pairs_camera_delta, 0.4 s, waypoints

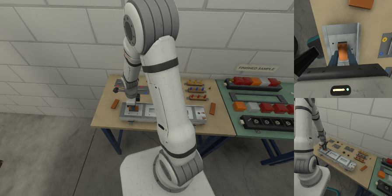R -85 55 792, 0 62 78, 5 -78 62, 29. Base. Head -15 52. Camera 747, 0 -62 -78

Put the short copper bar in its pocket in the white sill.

position x=-1 y=+6 z=+7 rotation rx=+0.0 ry=+0.6 rz=+0.7 grip=-29 | base forward=+0 left=+0 turn_left=+0.0 | head pan=+0.1 tilt=+0.0
